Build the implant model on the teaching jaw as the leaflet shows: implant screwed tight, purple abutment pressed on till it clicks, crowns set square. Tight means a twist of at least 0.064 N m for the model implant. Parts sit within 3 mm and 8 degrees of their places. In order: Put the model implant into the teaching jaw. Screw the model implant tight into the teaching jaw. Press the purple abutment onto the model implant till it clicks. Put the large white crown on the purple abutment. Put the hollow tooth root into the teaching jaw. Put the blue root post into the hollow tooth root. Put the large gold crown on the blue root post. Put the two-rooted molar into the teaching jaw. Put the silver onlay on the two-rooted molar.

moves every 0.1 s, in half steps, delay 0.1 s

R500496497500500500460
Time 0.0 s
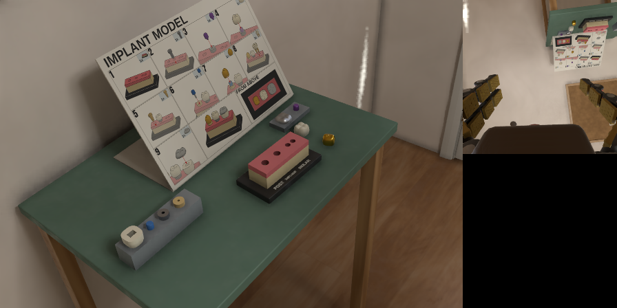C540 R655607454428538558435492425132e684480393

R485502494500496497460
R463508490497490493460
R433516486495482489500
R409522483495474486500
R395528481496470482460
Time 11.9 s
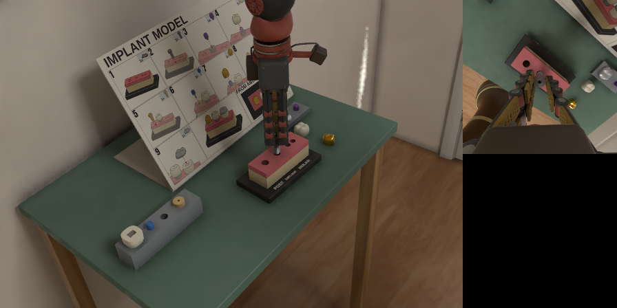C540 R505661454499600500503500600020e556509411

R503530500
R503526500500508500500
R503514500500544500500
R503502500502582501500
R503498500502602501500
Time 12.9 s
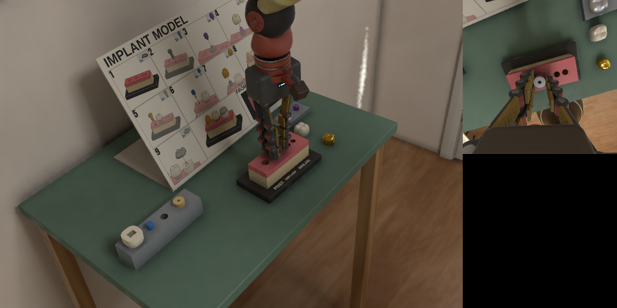C540 R505668454500600501584500554020e554515412

R503498500500608500500
R502498501499606502500
R502498501499606502500
R502498501502608501500
R502498501502608501500
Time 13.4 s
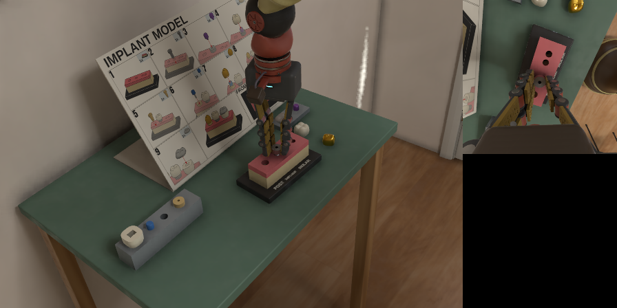C540 R505668454500600500588501453020e554515412

R502498501502608501500
R502498501500608503500
R502498501500606503500
R502498501500606500500
R502498501500600500510
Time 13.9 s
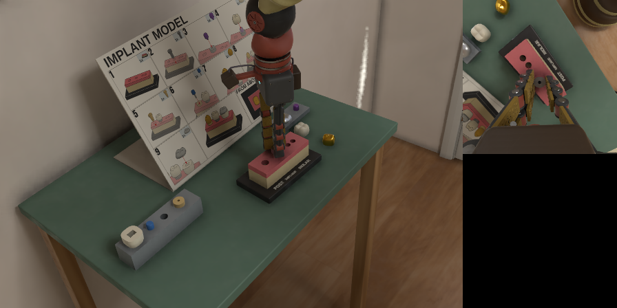C540 R505668454499600500520501402020e555515412

R502498501500566500508
hold
hold
hold
hold
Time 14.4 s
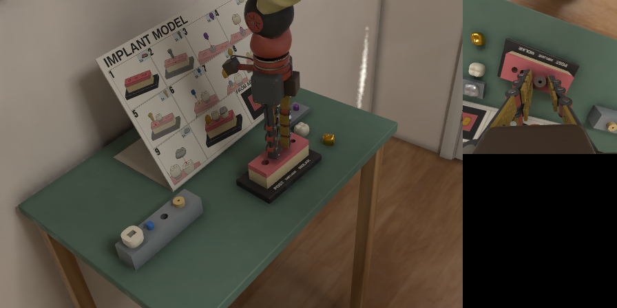C540 R505669455500600500464500407028e554516412

R504496498502492501500
R503496500500456500500
R503496500500416500500
R502494501500394500500
R503496500500390500500
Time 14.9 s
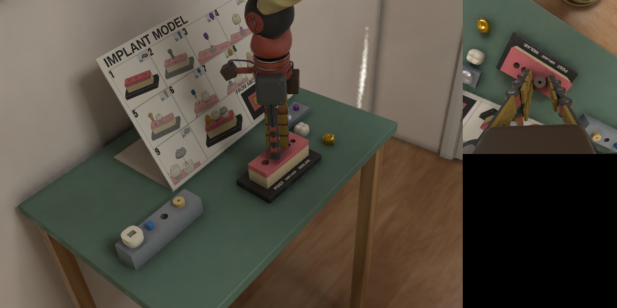C540 R505668454500600501493501400028e554516412

R503496500500388500500
R504496498500388500500
R503496500500388500500
R504496501500390500500
R504496501500390500500
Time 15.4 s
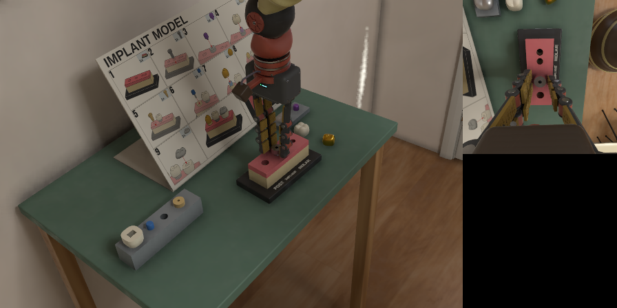C540 R505668454499600501580501441028e555515411

R504496501500388500500
R503496500500388500500
R503496500500390500500
R503496500500390500500
R503496500500388500500
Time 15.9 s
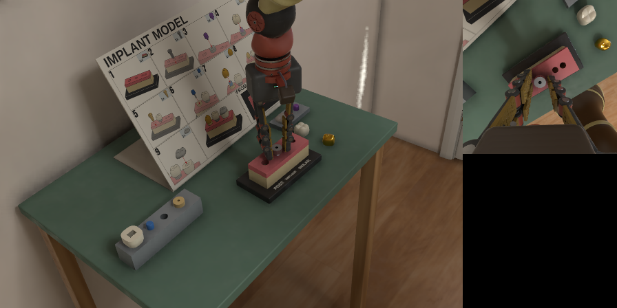C540 R505668454499600501594501535028e555515411

R503496500501388498500
R502496501501390498500
R502496501500390500500
R503496500500388500500
R504496501500388500500
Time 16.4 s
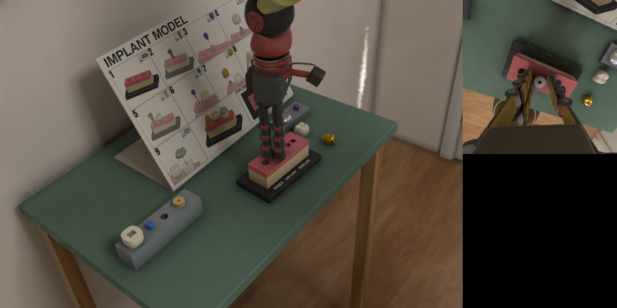C540 R505668454500600500521500598028e555516411

R503496500500390500500
R502496501500390500500
R503496500500388500500
R503496500500388500500
R503496500500390500500
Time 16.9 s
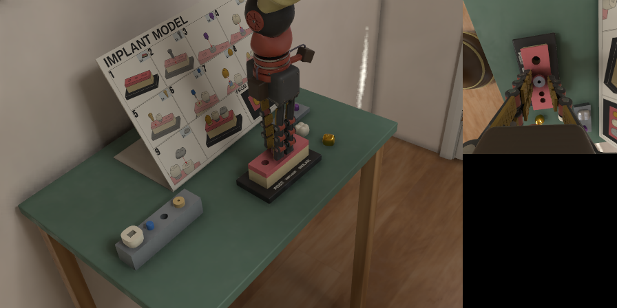C540 R505668455500600500429499570028e555516411

R503496500500390500500
R503496500500388500500
R503496500500388500500
R503496500500396500500
R503496500500434500500
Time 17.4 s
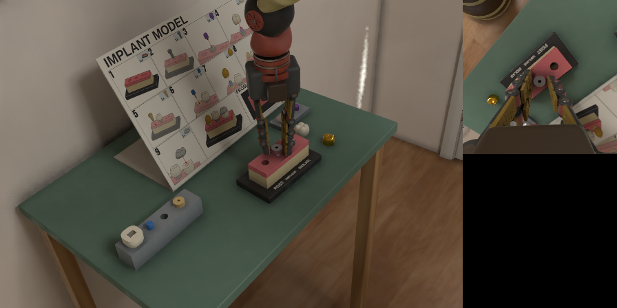C540 R505668455500600500403500478028e555516411

R503496500500474500500
hold
R503496500500500500488
hold
hold
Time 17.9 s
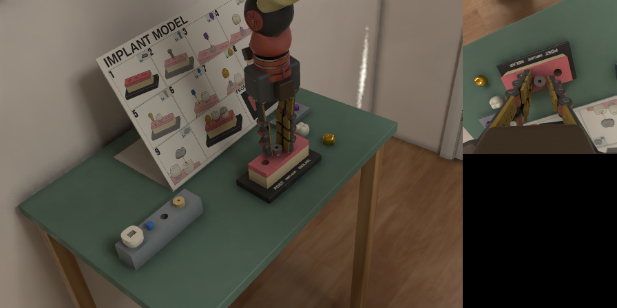C540 R505668454500600501413500450028e555516411

hold
hold
hold
hold
R503498500499500502495
Re487498515
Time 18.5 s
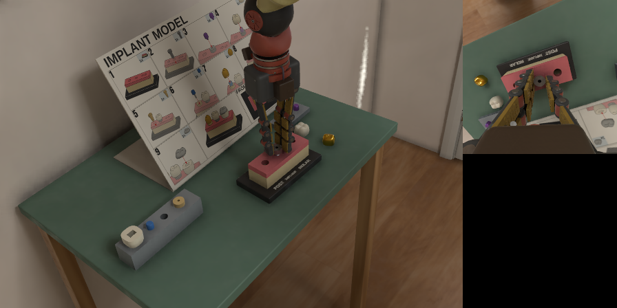C540 R505668454500600501413500450020e555516411

Re483498513
Re486498512
Re486498512
Re486498512
Re486498512
Re486498512
Re486498512
Re486498512
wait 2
R503498500500546500500
R503498500500590500500
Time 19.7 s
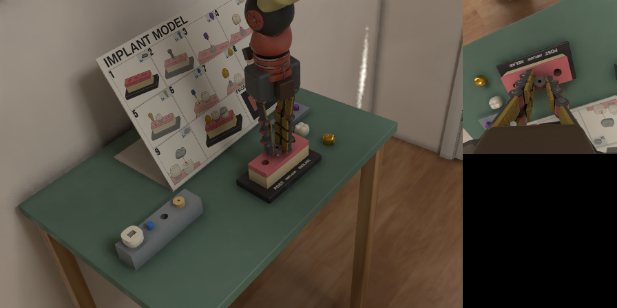C540 R505668454499600500412500452020e555516411

R503498500502610501500
R503498500500612500500
R503498500500612500500
R503498500500612500500
R503496500500610500500
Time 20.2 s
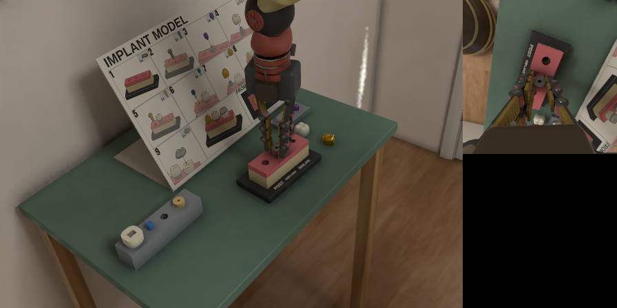C540 R505668455500600501412499547020e555516411

R503496500499610502500
R503496500500612503500
R503496500502612501500
R501496498500612500500
R501496498499612502500
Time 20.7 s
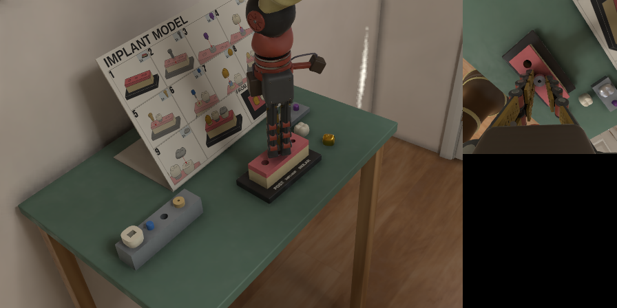C540 R505668454499600501482499598020e555516411

R503496500499612502500
R502496501499610502500
R502496501500610500500
R502496501502612501500
R502496501502612501500
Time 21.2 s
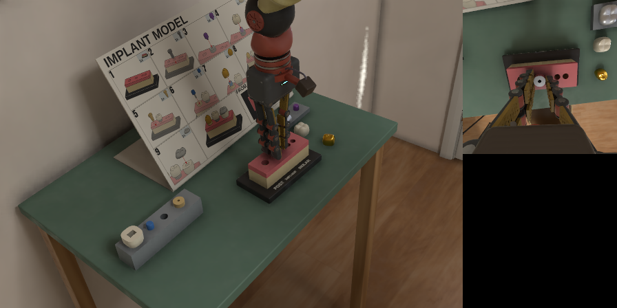C540 R505668454500600500579500561020e555516411

R502496501500612503500
R502496501499612502500
R502496501500612500500
R502496501502610501500
R502496501502610501500
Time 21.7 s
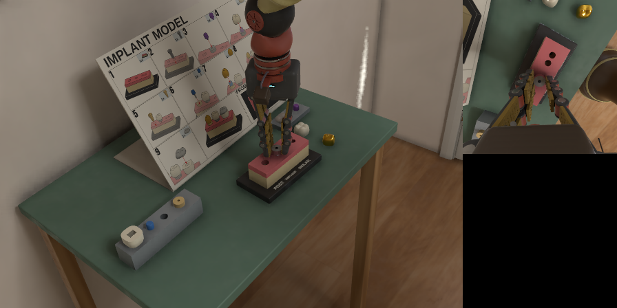C540 R505668454500600500597500475020e556516411

R502496501502612501500
R502496501500612500500
R502496501500612500500
R502496501502612501500
R502496501502610501500
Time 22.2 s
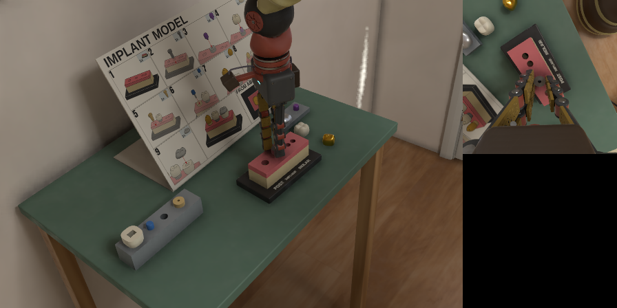C540 R505668454500600500521500402020e555516411

R503496502502604501510
R504496501500568500508
hold
R503496500
hold
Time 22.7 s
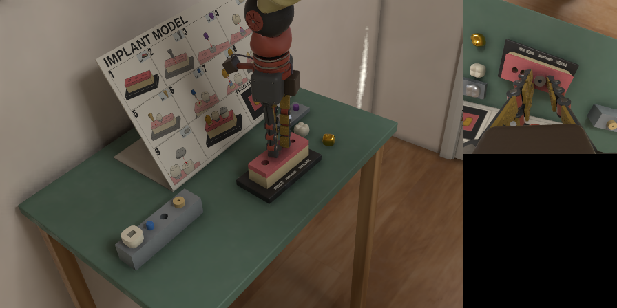C540 R505668454500600500462500407025e556516411

hold
R504498498502492501500
R503496500500456500500
R503496500500416500500
R503496500500394500500
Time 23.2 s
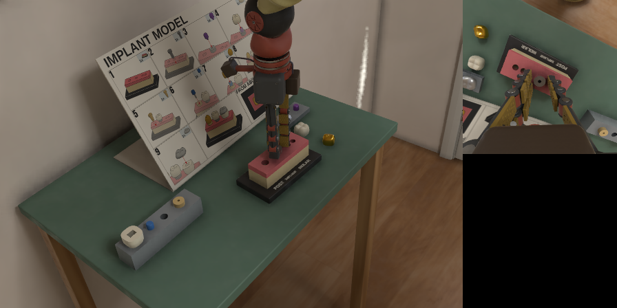C540 R505668454500600501482500402028e556516411

R506498499500390500500
R504498501500388500500
R504498501500388500500
R503496500500390500500
R503496500500390500500
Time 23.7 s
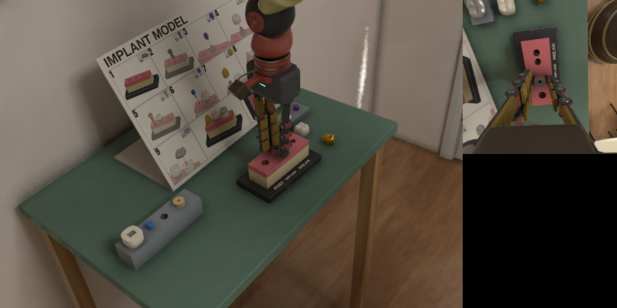C540 R505668454499600501573501432028e556516411

R503496500500388500500
R503496500500388500500
R503496500500390500500
R503496500500390500500
R504496501500390500500
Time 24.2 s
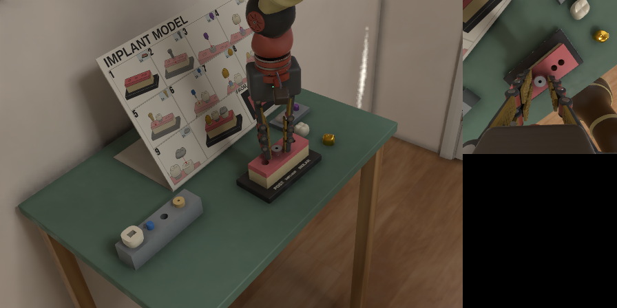C540 R505668454499600501597501524028e556516411

R503496502500388500500
R502496501500388500500
R503496500501390498500
R503496500501390498500
R503496500500390500500
